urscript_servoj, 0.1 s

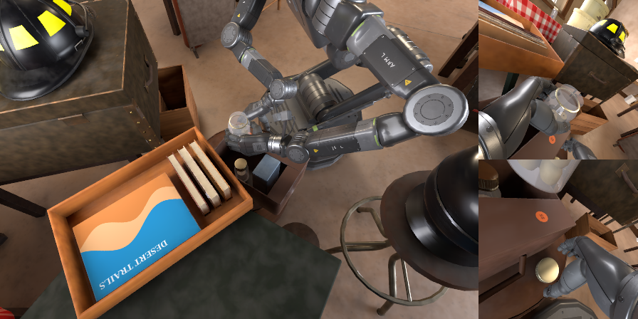R joints 68 -19 -106 84 -164 109 -55, 338 177 418, -3 2 -100, 95 -32 -3, 88, tips 15 -5 124, 21 98 125, 4 98 125, -13 98 122, -28 97 106. L joints -47 76 24 121 37 22 91, 420 279 580, 21 -91 -36, -97 -22 0, 63, tips 14 -7 124, 20 -85 125, 4 -86 125, -13 -86 122, -27 -87 110. Torso joints 37. Camera 495 774 1226, -6 -50 -86, -97 24 -7
servoj([1.1818, -0.3316, -1.8563, 1.4641, -2.8591, 1.9066, -0.9643]) # right
rq_move(22) # right
set_thumb([0.015, -0.005, 0.124]) # right
set_index([0.021, 0.098, 0.125]) # right
set_middle([0.004, 0.098, 0.125]) # right
set_ring([-0.013, 0.098, 0.122]) # right
set_little([-0.028, 0.097, 0.106]) # right
servoj([-0.8202, 1.3182, 0.4212, 2.1098, 0.6498, 0.3858, 1.5951]) # left
rq_move(87) # left
set_thumb([0.014, -0.007, 0.124]) # left
set_index([0.020, -0.085, 0.125]) # left
set_middle([0.004, -0.086, 0.125]) # left
set_ring([-0.013, -0.086, 0.122]) # left
set_little([-0.027, -0.087, 0.110]) # left
set_torso([0.037])

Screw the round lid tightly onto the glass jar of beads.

servoj([1.1765, -0.3616, -1.8787, 1.4104, -2.8693, 1.8986, -0.9675]) # right
set_ring([-0.013, 0.099, 0.122]) # right
set_little([-0.028, 0.098, 0.105]) # right
servoj([-0.8216, 1.3174, 0.4232, 2.1107, 0.6493, 0.3851, 1.5960]) # left
rq_move(126) # left
set_thumb([0.017, -0.046, 0.116]) # left
set_index([0.020, -0.063, 0.122]) # left
set_middle([0.004, -0.074, 0.123]) # left
set_ring([-0.012, -0.081, 0.122]) # left
set_little([-0.027, -0.088, 0.110]) # left
